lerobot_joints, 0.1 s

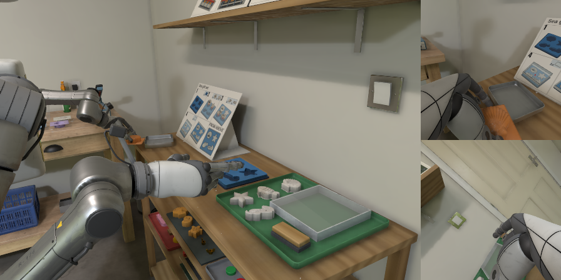R joints -31 20 55 142 -118 48 -101, 365 -459 242, 91 40 -13, 40 -92 -6, 74, tips 9 -10 133, 17 112 134, 7 47 80, -11 43 72. L joints 18 78 -28 124 -153 62 -57, 571 359 67, 50 -40 -77, -63 -78 0, 36, tips 13 -14 134, 17 -84 136, 7 -49 68, -11 -47 60. Torso joints 734. Base. Camera -7 -921 480, 60 74 -31, 77 -64 -4
{"right_j1.pos": -31.0, "right_j2.pos": 19.8, "right_j3.pos": 55.4, "right_j4.pos": 142.1, "right_j5.pos": -118.2, "right_j6.pos": 48.1, "right_j7.pos": -101.0, "right_grip.pos": 71, "right_thumb_x.pos": 8.7, "right_thumb_y.pos": -10.1, "right_thumb_z.pos": 133.0, "right_index_x.pos": 16.9, "right_index_y.pos": 112.3, "right_index_z.pos": 133.9, "right_middle_x.pos": 6.5, "right_middle_y.pos": 47.5, "right_middle_z.pos": 80.1, "right_ring_x.pos": -10.9, "right_ring_y.pos": 43.5, "right_ring_z.pos": 71.7, "left_j1.pos": 18.3, "left_j2.pos": 77.6, "left_j3.pos": -28.3, "left_j4.pos": 124.3, "left_j5.pos": -152.7, "left_j6.pos": 62.0, "left_j7.pos": -56.7, "left_grip.pos": 35, "left_thumb_x.pos": 12.6, "left_thumb_y.pos": -14.2, "left_thumb_z.pos": 134.2, "left_index_x.pos": 17.1, "left_index_y.pos": -84.3, "left_index_z.pos": 135.6, "left_middle_x.pos": 6.5, "left_middle_y.pos": -48.5, "left_middle_z.pos": 68.0, "left_ring_x.pos": -11.1, "left_ring_y.pos": -47.1, "left_ring_z.pos": 60.2, "t1.pos": 733.6, "forward.pos": 0.0, "left.pos": 0.0, "turn_left.pos": 0.0}

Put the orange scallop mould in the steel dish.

{"right_j1.pos": -31.0, "right_j2.pos": 19.8, "right_j3.pos": 55.4, "right_j4.pos": 142.1, "right_j5.pos": -118.1, "right_j6.pos": 48.0, "right_j7.pos": -101.1, "right_grip.pos": 71, "right_thumb_x.pos": 8.8, "right_thumb_y.pos": -9.9, "right_thumb_z.pos": 133.1, "right_index_x.pos": 16.8, "right_index_y.pos": 112.3, "right_index_z.pos": 133.9, "right_middle_x.pos": 6.6, "right_middle_y.pos": 47.5, "right_middle_z.pos": 80.0, "right_ring_x.pos": -10.3, "right_ring_y.pos": 43.3, "right_ring_z.pos": 71.5, "left_j1.pos": 24.1, "left_j2.pos": 72.9, "left_j3.pos": -30.6, "left_j4.pos": 116.2, "left_j5.pos": -151.4, "left_j6.pos": 60.2, "left_j7.pos": -62.0, "left_grip.pos": 20, "left_thumb_x.pos": 12.6, "left_thumb_y.pos": -26.2, "left_thumb_z.pos": 133.2, "left_index_x.pos": 17.9, "left_index_y.pos": -72.4, "left_index_z.pos": 133.6, "left_middle_x.pos": 6.5, "left_middle_y.pos": -48.0, "left_middle_z.pos": 68.4, "left_ring_x.pos": -11.1, "left_ring_y.pos": -46.6, "left_ring_z.pos": 60.4, "t1.pos": 733.6, "forward.pos": 0.0, "left.pos": -0.1, "turn_left.pos": 0.0}
